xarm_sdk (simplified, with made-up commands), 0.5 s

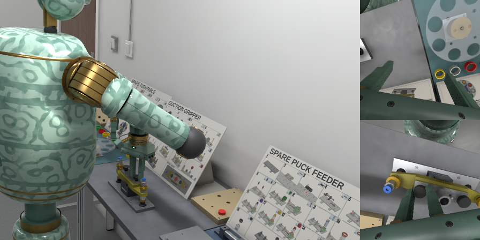R 317 -78 105, 0 0 -100, -29 96 0, 23. L 436 242 147, 0 0 -100, 63 78 0, 100. Base. Camera -519 -1181 741, 65 70 -30, 75 -66 7
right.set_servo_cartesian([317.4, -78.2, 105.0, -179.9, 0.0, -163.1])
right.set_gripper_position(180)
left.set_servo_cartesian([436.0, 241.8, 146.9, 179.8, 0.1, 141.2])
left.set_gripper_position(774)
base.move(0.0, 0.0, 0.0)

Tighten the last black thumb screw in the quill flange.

right.set_servo_cartesian([317.8, -78.2, 104.5, -179.9, 0.0, -199.9])
right.set_gripper_position(0)
left.set_servo_cartesian([436.1, 242.0, 146.6, 179.8, 0.1, 141.2])
